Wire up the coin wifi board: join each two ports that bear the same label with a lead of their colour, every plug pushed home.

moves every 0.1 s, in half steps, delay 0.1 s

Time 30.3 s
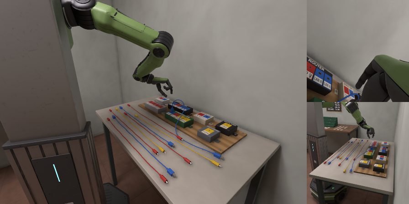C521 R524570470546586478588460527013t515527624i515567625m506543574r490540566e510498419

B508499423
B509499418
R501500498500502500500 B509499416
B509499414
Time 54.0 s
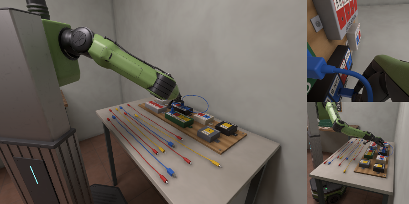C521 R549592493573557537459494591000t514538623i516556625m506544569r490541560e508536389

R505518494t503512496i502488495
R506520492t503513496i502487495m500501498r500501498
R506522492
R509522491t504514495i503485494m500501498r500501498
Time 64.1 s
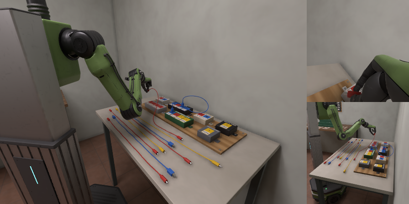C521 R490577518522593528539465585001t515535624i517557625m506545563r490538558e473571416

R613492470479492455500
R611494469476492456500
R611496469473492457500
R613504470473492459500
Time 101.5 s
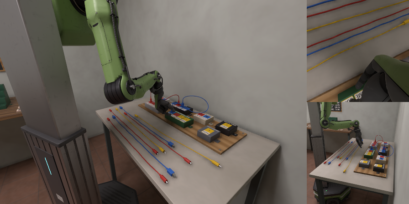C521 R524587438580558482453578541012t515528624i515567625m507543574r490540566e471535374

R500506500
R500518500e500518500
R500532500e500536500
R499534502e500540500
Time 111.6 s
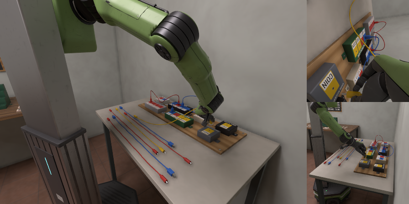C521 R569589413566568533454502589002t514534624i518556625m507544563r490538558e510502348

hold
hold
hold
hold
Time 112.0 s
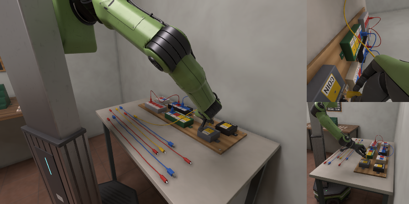C521 R570590414566568533455500589002t514534624i518556625m507544563r490538558e510502349

hold
hold
R499504497506502501500
R498508495514502502500
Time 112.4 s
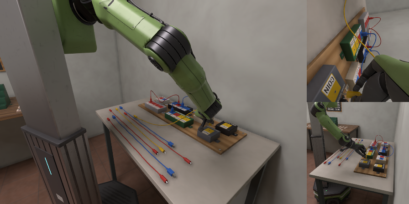C521 R569589414566567533455500589002t514534624i518556625m507544563r490538558e510502348

R498512495512504503500
R499512497508506501500
R498508499
hold
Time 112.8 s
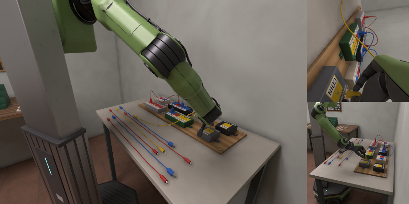C521 R569592413566566537458492590002t514534624i518556625m507544563r490538558e507507350

hold
R500500500
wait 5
R498504499499502502500
R498508499499504502500
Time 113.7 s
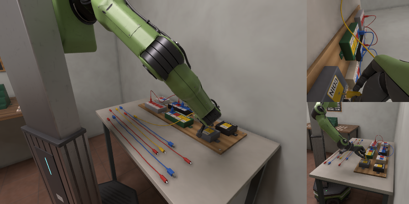C521 R569592413566566537458492590002t514534624i518556625m507544563r490538558e507508350

R500510500500504500500
R499510502500504500500
R499510502500504500500
R502508501500504500500
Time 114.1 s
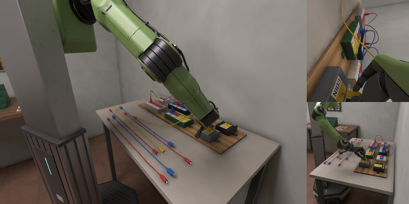C521 R569594412567566534461492592002t514534624i518556625m507544563r490538558e505509350

R502510496500504500500
R502510496500504500500
R502510496499504502500
hold
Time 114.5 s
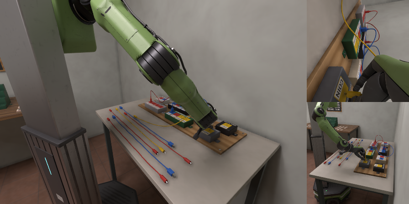C521 R569595412568565533464491593002t513534624i518556625m507544563r490538558e504511351

R502504496
hold
hold
hold
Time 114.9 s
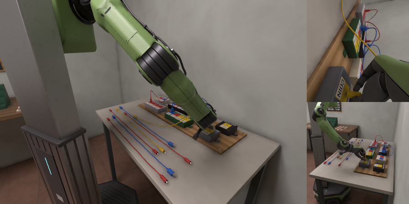C521 R569596412568566532465491593002t513534624i518556625m507544563r490538558e504512351

R501500498t502493501i497512500m500499511r500502508
R501496498499498502500t503492501i497514500
Rt503491501i496515500
R500494500500496500500t501496500i498506500m499500502
R500490500495494498500t499500500i500499500m499500501
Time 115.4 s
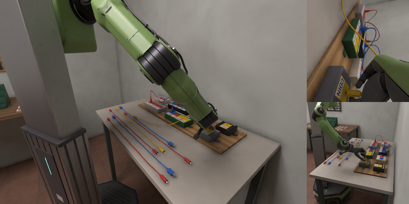C521 R569595412567566533464491593016t516526625i514570625m507543574r490540566e505511350

R502482501492490494500i501496500
R504478502490488493500
R502480501489488495500
R500488500
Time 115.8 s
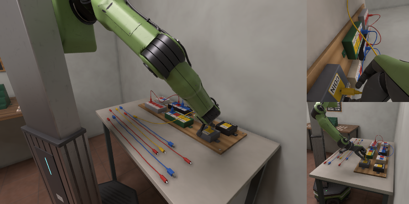C521 R570591412568566533456499590013t515527625i515567625m506543574r490540566e508505349

hold
hold
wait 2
R499500502t500505500i500497500
R498502505i500496500
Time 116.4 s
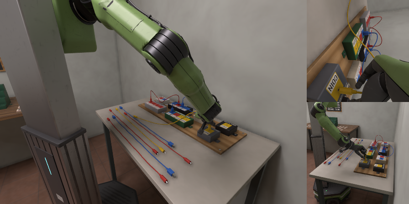C521 R570591412567566533456500590013t515527625i515567625m506543574r490540566e509504349

R495506506501502498500t500505500i500496500
R495506506t500505500i500496500
Rt500505500i500496500
Rt500505500i500495500
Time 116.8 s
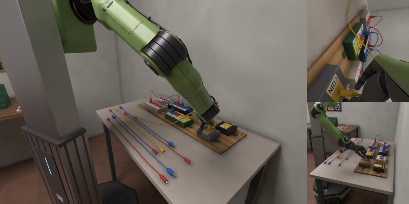C521 R569592413568565533457500590006t515532625i516563625m506543574r490540566e508505349

Rt500505500i500495500
Rt500502500i500495500
Rt500500499i500495500
Ri501495500
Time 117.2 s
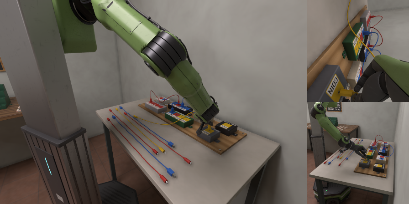C521 R569592413568565533457500590000t515537625i516557626m506543574r490540566e508505349

Rt501506498i501496498
Rt502513497i502491496m500500497r500500498
R503502499500502500500t502519494i503485493r500500497
R503504497t502519493m501500497
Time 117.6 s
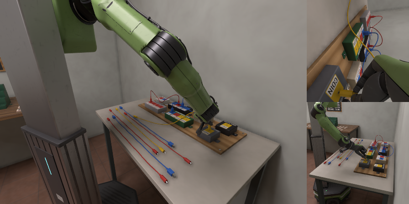C521 R569592413568565533457500590000t515538624i517555625m506543573r490540565e508505349

R504506495500504500500m501500497r500500497
R503510493t502515494i501486494m500500497r500500497
R503514493497506501500t502509497i500491497m500500497
R504516491497506501500t502506499i500494498m500500497r500501498
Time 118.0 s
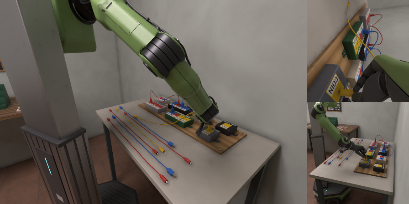C521 R569592413569565532458500591000t513540624i516556625m506543569r490540561e507507349

R504518491499506502500
R505518489497506501500
R505518489t503507498m500500501r500500501
hold
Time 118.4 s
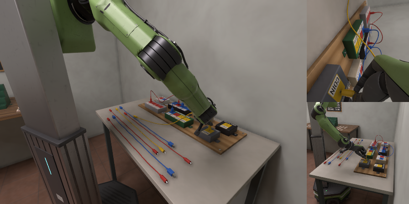C521 R569593413570564530461499592000t512540624i516556625m507543567r490541560e506508350

hold
R505518485
R502518481497500503500
R501518478
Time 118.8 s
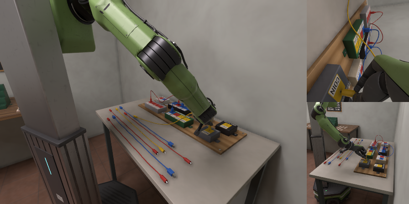C521 R569593413570564531461499592000t512540624i516557625m507544568r490541561e506508350

R503518479
Ri501491497
R502510486
hold
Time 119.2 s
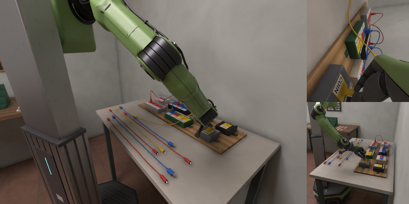C521 R569594411570565531460499592000t514542624i516558626m507544568r490541561e506508349

hold
R503502497498498499500t502503499i501492498m500500501r500500501
R504492506500494500500t502496500i501498499m500500502r500500503
R505490509t501488501i500506500m500499504r500499504
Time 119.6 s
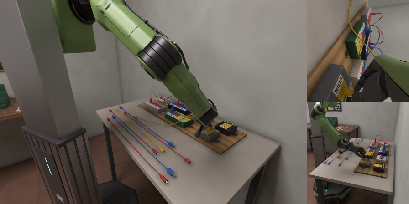C521 R569593412569565532459499591000t515541624i516558626m507544569r490541561e506507349

R505488509500496500500t500487501i499509500r500499504
R498486504498492499500t499489500i498510500m500500503
R490482498500488500500i499505500
R486476492500482500500t500498500i500501500m500501502
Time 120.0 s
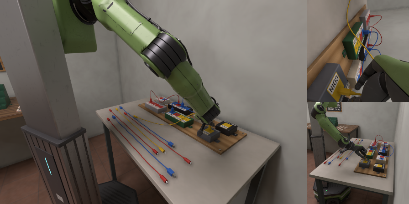C521 R569591413568565535454500589012t515528624i515566625m507543573r490540566e509504349

R487466490502476505500
R482450485506478531500
R477438487507486556500
R467442496506496569500
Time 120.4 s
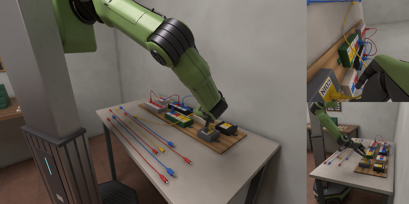C521 R566584411556569545443493582013t515527625i515566626m507544574r490540566e513497348

R455458506503506572500
R442482517499518570500
R431504526499528565500
R421526530499536561500
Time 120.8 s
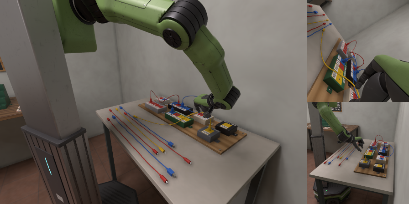C521 R554577413514588545462463585013t515527625i515566626m507544574r490540566e518489349

R414538534499544556500
R413546537498550554500
R414548540497552549500
R415546538496554547500
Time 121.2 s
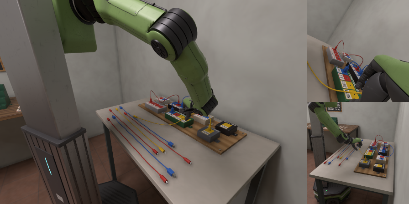C521 R537584419493590543502457590013t515527625i515566626m507544574r490540566e511496345

R418544535496554547500
R425542530495556546500
R429538525495556544500
R431536521497554545500
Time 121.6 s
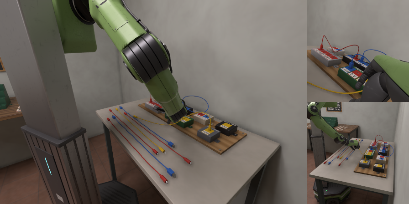C521 R518594427479586546556472578013t515527625i515566626m507544574r490540566e490511340

R437530518498550543500
R460518510498532528500
hold
hold
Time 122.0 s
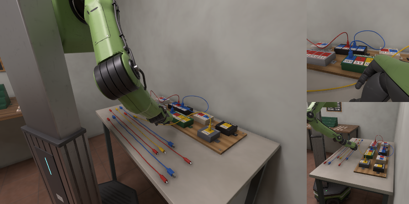C521 R507599431473581552582490557013t515527625i515566626m507544574r490540566e478517340

hold
hold
hold
hold
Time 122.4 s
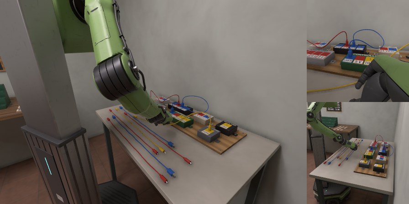C521 R507599430473581552581490557013t515527625i515566626m507544574r490540566e479517339

hold
hold
B500500503
B499500513
B497500527
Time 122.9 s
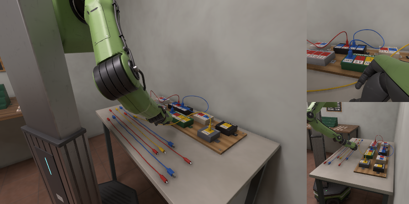C521 R507599431473581552581490558013t515527625i515566626m507544574r490540566e479517340

B496500541
B496500552
R499498502 B495500562
B494500570
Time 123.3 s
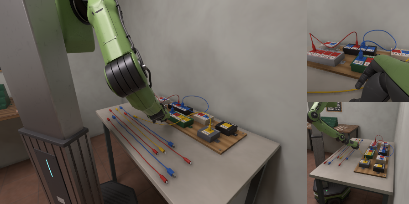C521 R502599441466581548573490568013t515527625i515566626m507544574r490540566e487517349

B493500575
R498500499 B493500577
B493500575
B494500571
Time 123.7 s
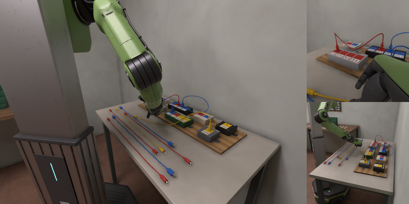C521 R492599456458581541558490581013t515527625i515566626m507544574r490540566e494517361

B495500565
B495500556
B496500545
B497500532
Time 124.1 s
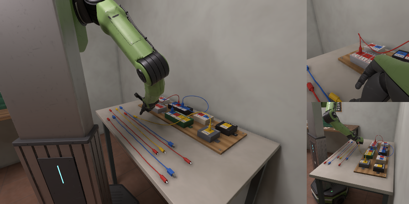C521 R478599470450581531540490591013t515527625i515566626m507544574r490540566e501517378

R501500498 B498500518
hold
hold
hold
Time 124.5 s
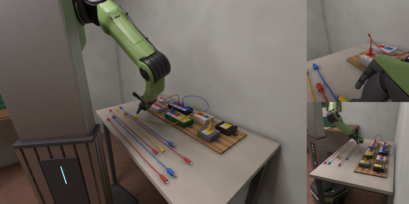C521 R475599472449581528536490593013t515527625i515566626m507544574r490540566e502517381

R500500500
hold
hold
R485500500499506506500
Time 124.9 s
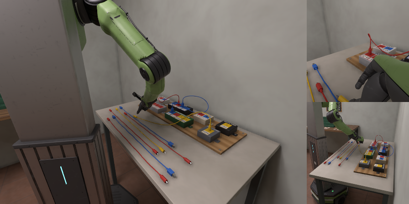C521 R475599472449581529536490593013t515527625i515566626m507544574r490540566e502517381

R471506500499514513500
R476522500495524520500
R492534499492528523500
R500526500494520517500
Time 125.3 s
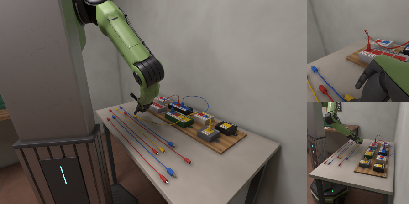C521 R471602472444576533548497588013t515527625i515566626m507544574r490540566e496521379

hold
hold
hold
hold
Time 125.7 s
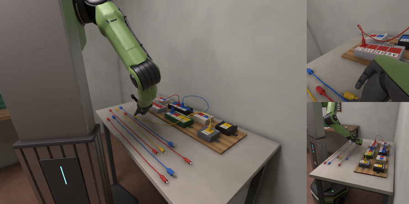C521 R471604472442573536553501585013t515527625i515566626m507544574r490540566e493523379

hold
hold
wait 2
R494506508500502500500
R488510517501504498500
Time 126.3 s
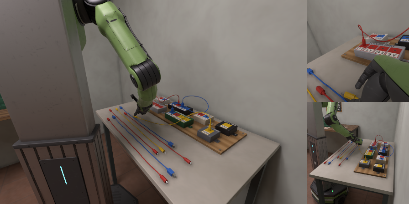C521 R471604472442574536553501585013t515527625i515566626m507544574r490540566e493523379

R486514520501506498500
R487516518500506500500
R492520512
R496524505500504500500
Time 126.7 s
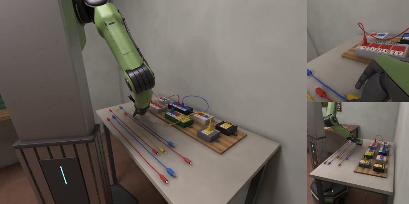C521 R468608477444574538557500582013t515527625i515566626m507544574r490540566e487528381

R500518500
R500510500
R503504503
R504502506498500499500
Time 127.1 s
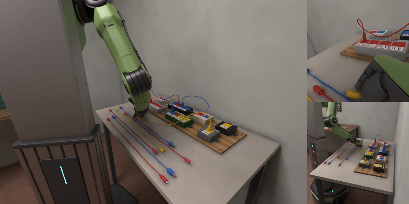C521 R468611477445574539558500582013t515527625i515566626m507544574r490540566e485530382

R506500507
R506498507500500500500
R505500509
R505500509500500500500
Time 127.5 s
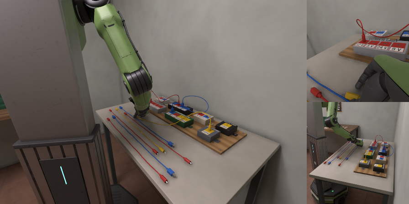C521 R470611478445574539558500581013t515527625i515566626m507544574r490540566e486530383

R506500507
R504500506
R501504503500500500500
R498504499
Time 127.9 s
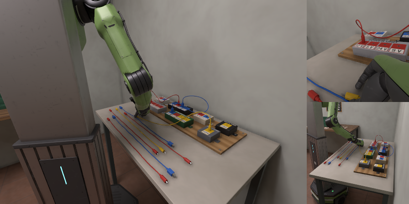C521 R471611479446574539558500581013t515527625i515566626m507544574r490540566e486530384

R496504498
R496506498
hold
Rt499499500
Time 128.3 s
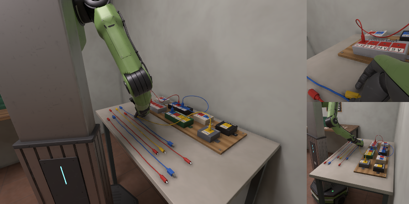C521 R470611479446574540558500581011t516529624i515566626m507544574r490540566e486531384

R499504502t498498500
hold
Rt499503500i500496500
Rt499504500i500495500
Ri500495500
Rt499505500i500494500
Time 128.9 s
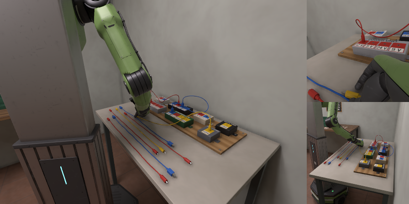C521 R470611479446574540558500581009t516529625i515562626m507544574r490540566e486531384

Rt499505500i501494500
Rt499505500i501494500
Rt499506500i501493500
Rt498503499i500497499
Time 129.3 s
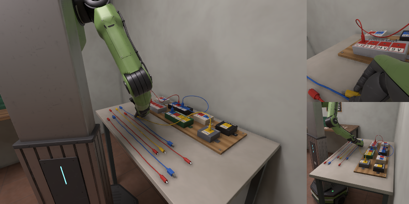C521 R470611479446574539558500581004t517531625i516558626m507544574r490540566e486531384

Rt499511497i501490497m500500499r500500499
Rt500518494i503482493m500500497r500500497
Rt500523493i504479492
Rm500500497r500500497
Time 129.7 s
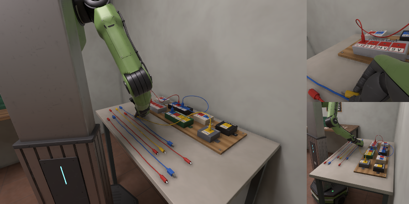C521 R470611479446574539558500581003t517532625i516555626m507544573r490540564e486531384

Rm500500497r500500497
Rm500500497
Rm500500497r500500497
hold
Rm500500497r500501497
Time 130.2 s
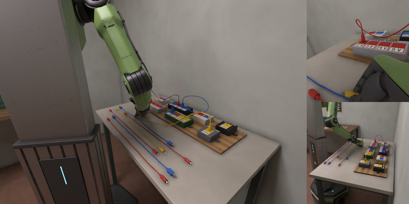C521 R470611479446574540558500581002t517533625i516555626m507544567r490540559e486531384

hold
hold
Rm500500498r500498500
hold
hold
Rr500498501
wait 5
R499496502
